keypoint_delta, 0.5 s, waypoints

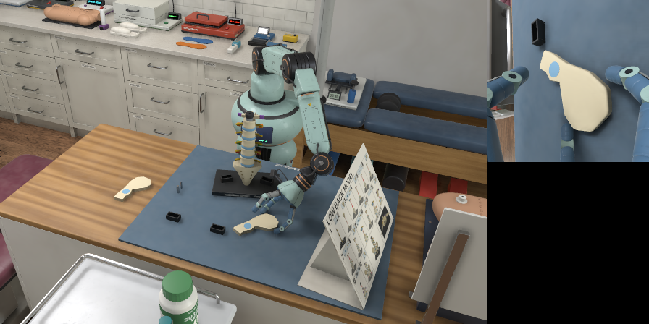R 106 1010 1146, -70 65 -30, 60 76 25, 100, tips 0 -58 147, 50 28 146, -51 28 147. Base. Camera 1054, 2 57 82, 100 -3 0

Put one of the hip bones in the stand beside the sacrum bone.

R498502499512514504489486495t500515499i493498500m505498500 B500500500
